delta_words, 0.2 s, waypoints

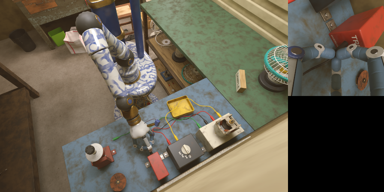R -24 730 142, 37 69 -62, -56 -36 -74, 4, tips 0 -11 132, 8 4 131, -8 5 132. Base. Camera 775, -6 86 50, 100 7 0

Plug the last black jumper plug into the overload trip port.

R right 0 open 14t500494500i506504501m494503501 B500500500
